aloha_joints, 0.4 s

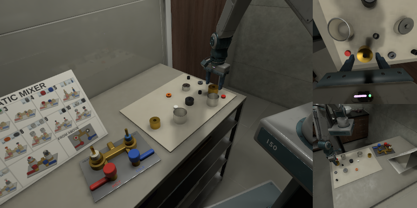R joints 86 50 -7 103 12 28 -122, 54 -510 57, 1 -1 -100, 36 -93 1, 65. Torso joints 605. Base. Camera 542 142 571, -21 -76 -62, -94 32 -8
[1.496, 0.870, -0.119, 1.795, 0.212, 0.483, -2.125, 0.59, 0.605, 0.000, 0.000, 0.000]

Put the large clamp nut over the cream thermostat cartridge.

[1.507, 0.933, -0.102, 1.781, 0.215, 0.432, -2.127, 0.59, 0.605, 0.000, 0.000, 0.000]
